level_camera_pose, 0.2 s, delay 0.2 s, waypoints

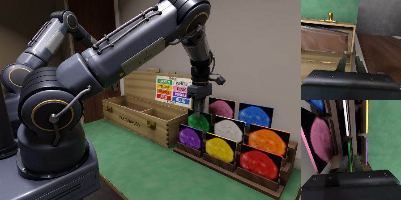R 191 251 708, 0 100 0, -73 0 -68, 18. L -247 224 1172, 15 98 14, -69 0 73, 28. Base. Camera 412, -1 25 97, 100 3 0
R548563427500600500427500432018 L438556543515598514431500573028 B500500500

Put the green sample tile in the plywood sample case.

R548563427500600500427500431008 L438556543515598514432500573028
